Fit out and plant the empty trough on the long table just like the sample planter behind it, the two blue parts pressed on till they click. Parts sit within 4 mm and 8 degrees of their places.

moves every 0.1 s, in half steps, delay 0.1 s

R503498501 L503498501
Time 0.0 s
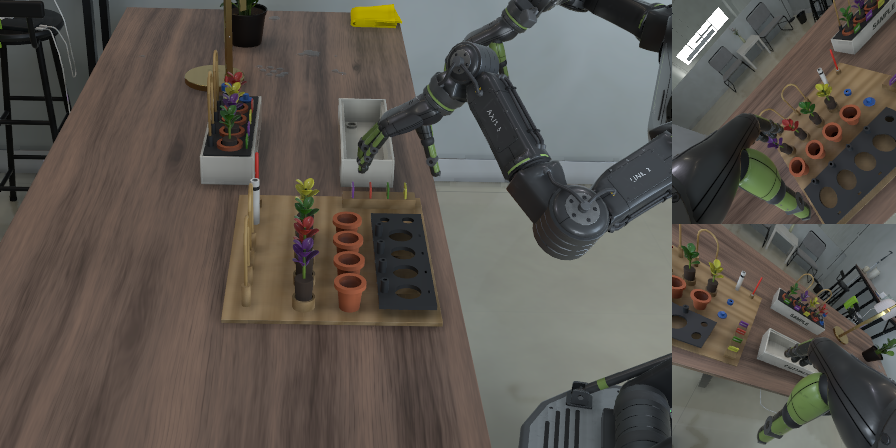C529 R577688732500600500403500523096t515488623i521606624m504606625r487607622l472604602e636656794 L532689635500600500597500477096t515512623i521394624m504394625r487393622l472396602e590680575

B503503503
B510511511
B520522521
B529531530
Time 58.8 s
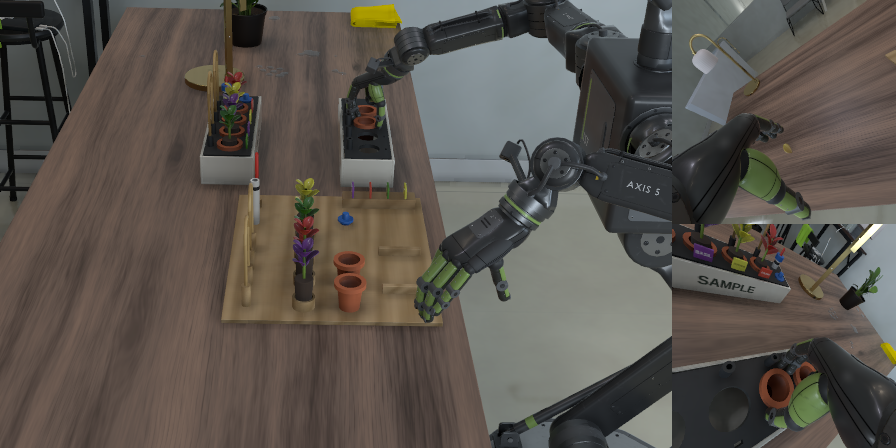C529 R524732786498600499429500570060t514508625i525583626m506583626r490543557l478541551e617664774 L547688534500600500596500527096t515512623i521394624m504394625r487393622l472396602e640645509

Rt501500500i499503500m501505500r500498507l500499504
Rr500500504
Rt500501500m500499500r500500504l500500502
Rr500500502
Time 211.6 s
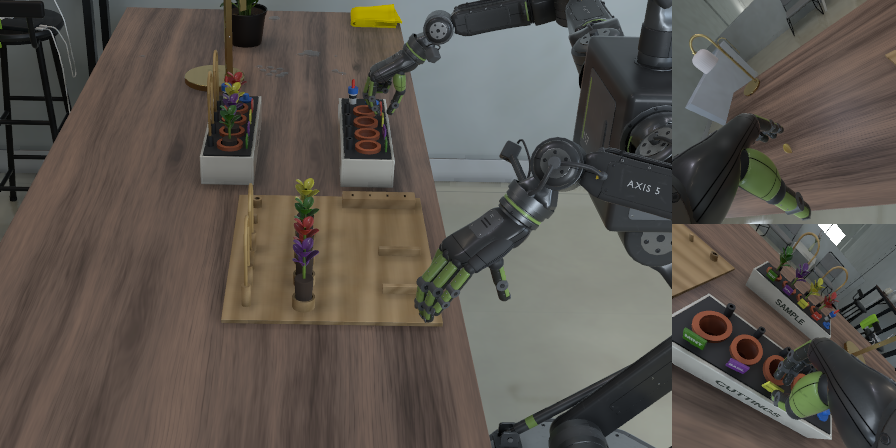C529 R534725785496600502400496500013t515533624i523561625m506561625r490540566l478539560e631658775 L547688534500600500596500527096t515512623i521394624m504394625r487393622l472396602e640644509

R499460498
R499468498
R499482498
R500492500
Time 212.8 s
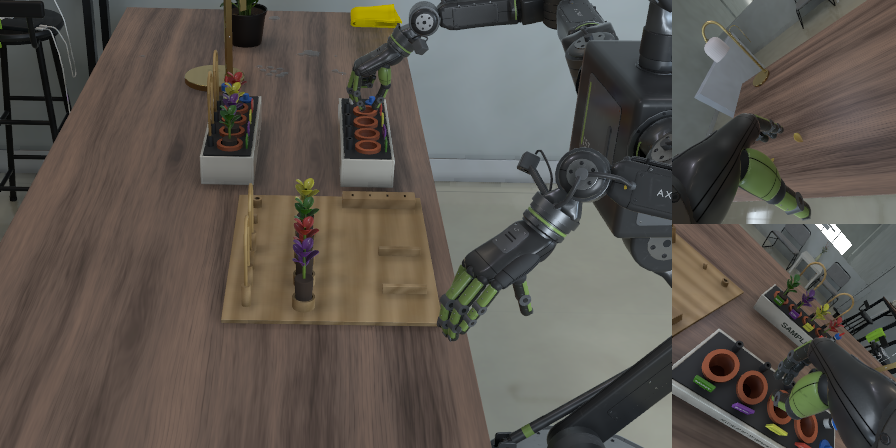C529 R518718763496600501401496489013t515533624i523561625m506561625r490540566l478539560e618657763 L558688515500600500593500537096t515512623i521394624m504394625r487393622l472396602e654644500

B503538554
B502529542
B501516524
hold
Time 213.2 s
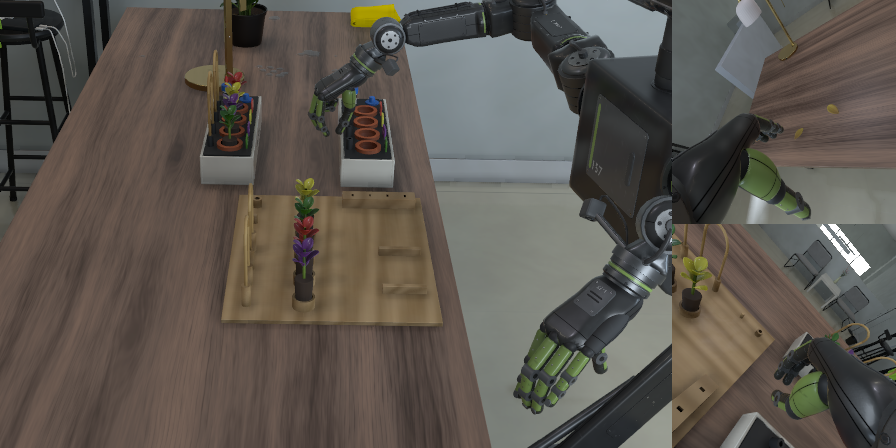C529 R503717732496600502403497476013t515533624i523561625m506561625r490540566l478539560e602657746 L574689491499600501587500549096t515512623i521394624m504394625r487393622l472396602e671644490

hold
hold
hold
hold
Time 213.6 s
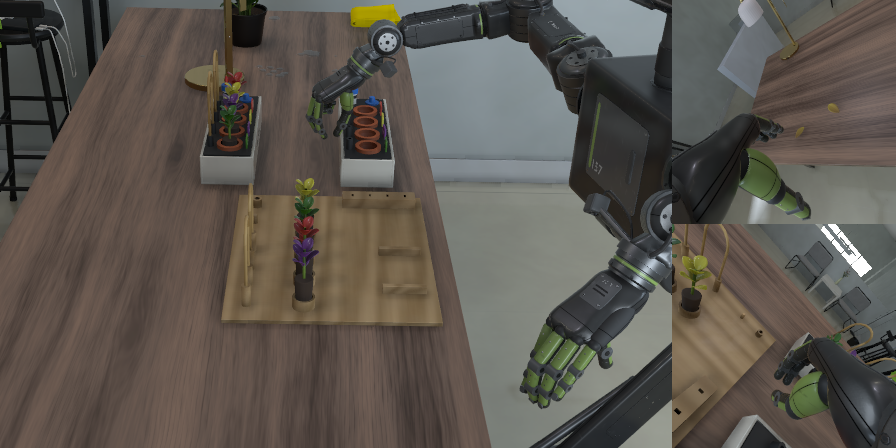C529 R503718735496600501403496477013t515533624i523561625m506561625r490540566l478539560e602657747 L574688494500600500588500548096t515512623i521394624m504394625r487393622l472396602e671644490

hold
hold
hold
hold
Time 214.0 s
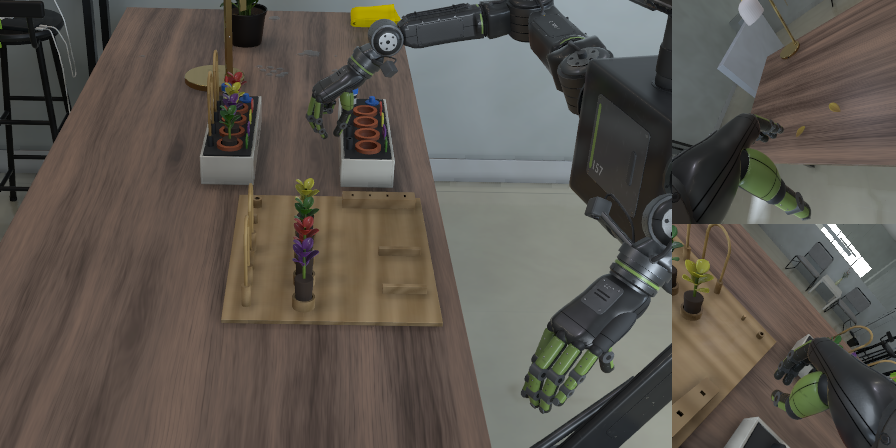C529 R503717734496600501403496476013t515533624i523561625m506561625r490540566l478539560e602657746 L574688493500600500587500548096t515512623i521394624m504394625r487393622l472396602e671644490

Rt500499501i500503501
Rt500490502i500514503m500494496
Rt500474502i497529502m499482476
Rt500463499i493537498m500483460
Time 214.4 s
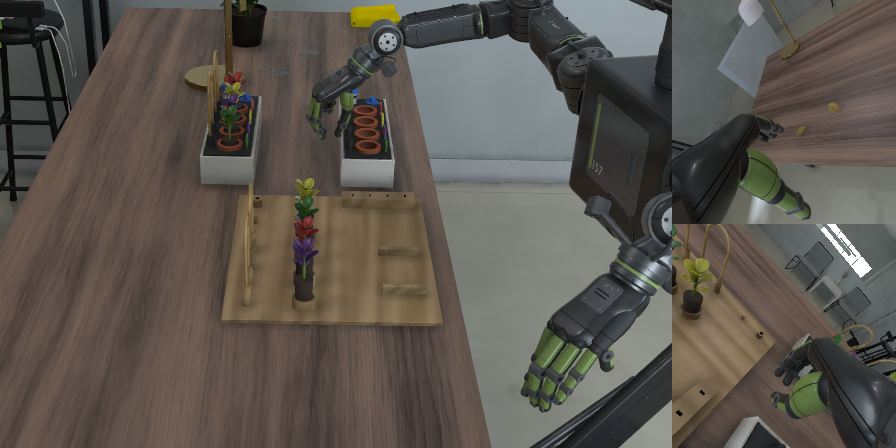C529 R503718734496600501403496477021t515527626i524570628m506557622r490540566l478539560e602657746 L574688493500600500587500548096t515512623i521394624m504394625r487393622l472396602e671644490

Rt500465497i494530496m500492460
Ri494517496m501499477
Ri497506498
Rm501501495
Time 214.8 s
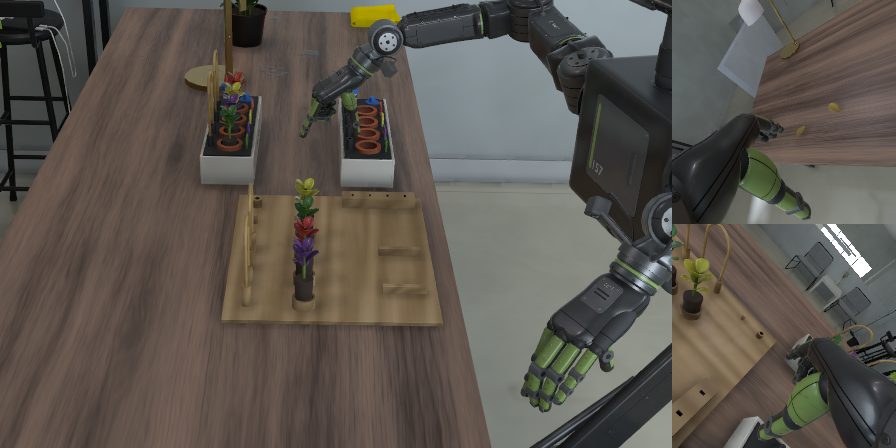C529 R503718734496600501403496477070t515489623i516605624m506543578r490540566l478539560e602657746 L574688493500600500587500548096t515512623i521394624m504394625r487393622l472396602e671644490

hold
R502494496498504501500t500516502i500489502m500501498
R504484492494514502500
R515482483491522504500t500514501i500487501
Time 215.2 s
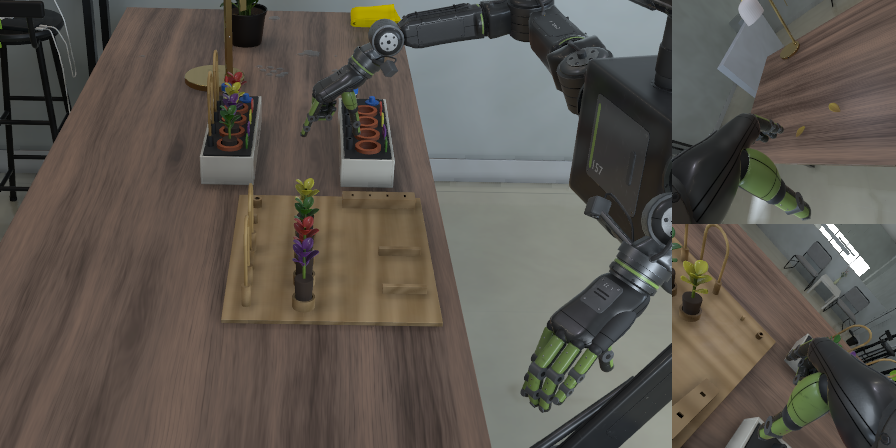C529 R503717733495600500402496479060t515496625i515599625m506544574r490540566l478539560e602657746 L574688493500600500587500548096t515512623i521394624m504394625r487393622l472396602e671644490

R529488464489526505500t500509500i500489500
R535496455488530503500t500509499i500490499
R532502454488532503500t500511500i500490500
R526508453486532505500t500500499i500499500
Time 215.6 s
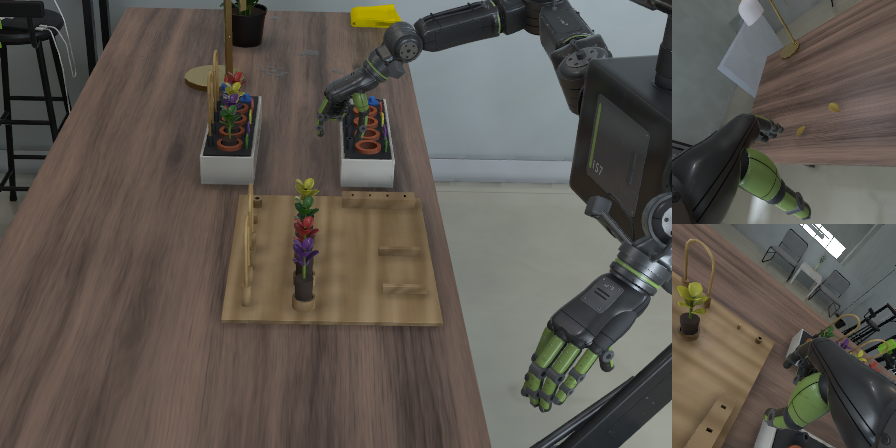C529 R509715726492599493400492500039t515510625i515584625m506544575r490540566l478539560e609653747 L574688493500600500587500548096t515512623i521394624m504394625r487393622l472396602e671644490

R522510447485532506500t500505500i500495500m500500498r500500499l500500499
R518510437485534506500t500502500i500495500m500500499r499500500l501500500
R514510428486534505500i500495500m500499500
R512512422486534505500t500500499i500499500m500500501
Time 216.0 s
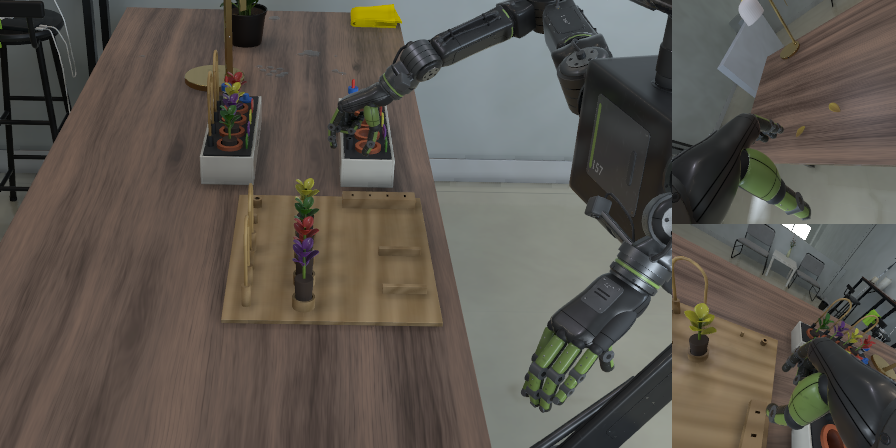C529 R514717713485598486404489525031t515515625i515578626m506544573r490540566l479539559e611652747 L574688493500600500587500548096t515512623i521394624m504394625r487393622l472396602e671644490

R508514419486534505500t500505499i500494499m500500499r500501499l500500499
R506514416486534505500t500502500i500499500m500501500r501500500l499500500
R504514417486532505500t500503500i500496499l500500499
R503512418486532505500t500499500i500502500m500500501r500500501l500500501
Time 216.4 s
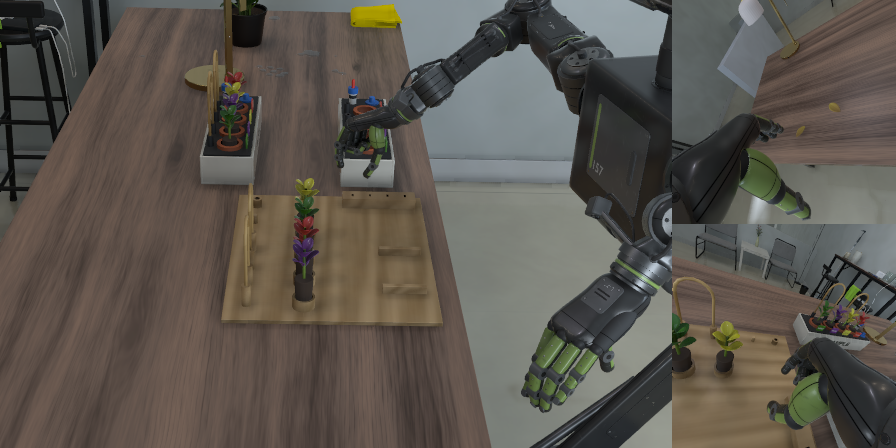C529 R515720693476595480415489551027t515517624i515575625m506544574r490540566l478539559e598660746 L574688493500600500587500548096t515512623i521394624m504394625r487393622l472396602e671644490

R500512418486534505500t500499500
R498512422485534506500
R493512430486534507500e411544454
R490510439487534506500e415534449
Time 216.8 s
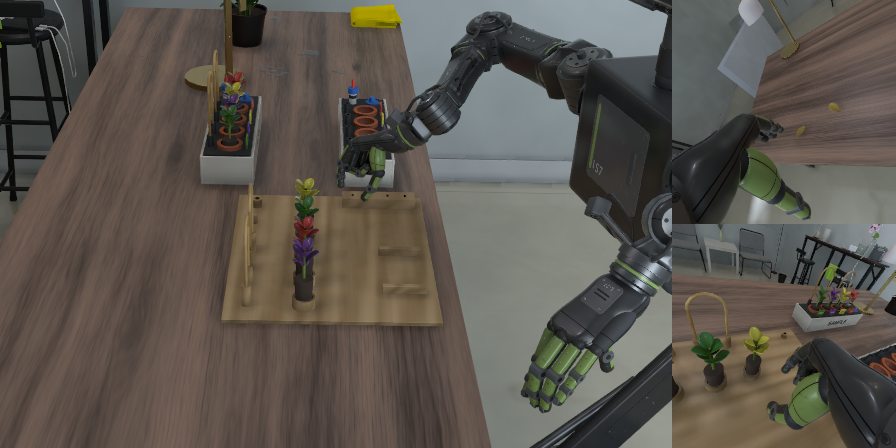C529 R514723676466591477431492572028t515517624i515576625m506544574r490540566l478539560e578669738 L574688493500600500587500548096t515512623i521394624m504394625r487393622l472396602e671644490

R484508448486532505500e427534446
R479510451488532503500e433534444
R475514449488530503500e437534439
R477516455489526505500e450532444
